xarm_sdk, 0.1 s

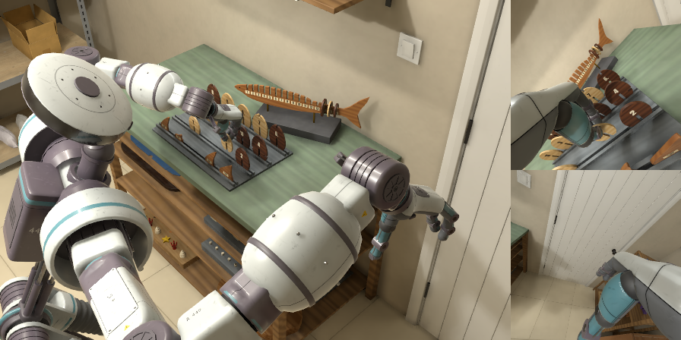R 616 -560 517, 0 0 -100, 100 0 0, 119, tips 21 -14 152, 30 130 154, 6 130 155. L 608 399 113, -1 25 -97, -96 -27 -6, 1, tips 22 -46 153, 30 -67 154, 6 -68 154. Base. Camera 57 -1144 1360, 29 70 -65, 91 -41 -3
right.set_servo_cartesian([615.6, -559.6, 517.0, 180.0, 0.0, 90.0])
right.set_gripper_position(850)
right.move_thumb(21.3, -13.6, 151.9)
right.move_index(30.0, 129.6, 153.6)
right.move_middle(5.7, 130.2, 154.5)
left.set_servo_cartesian([607.8, 399.0, 113.0, -176.3, 13.8, -73.4])
left.set_gripper_position(6)
left.move_thumb(21.6, -46.3, 152.7)
left.move_index(30.0, -67.4, 154.2)
left.move_middle(6.2, -67.6, 154.5)
base.move(0.0, 0.0, 0.0)

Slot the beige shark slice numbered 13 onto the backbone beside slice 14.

right.set_servo_cartesian([615.9, -559.8, 516.2, 180.0, 0.0, 90.0])
left.set_servo_cartesian([629.5, 388.2, 149.0, -176.3, 13.8, -76.4])
left.set_gripper_position(0)
left.move_thumb(23.4, -62.3, 147.8)
left.move_index(28.9, -58.5, 151.2)
left.move_middle(6.5, -61.9, 152.0)
base.move(-0.1, -0.1, 0.0)
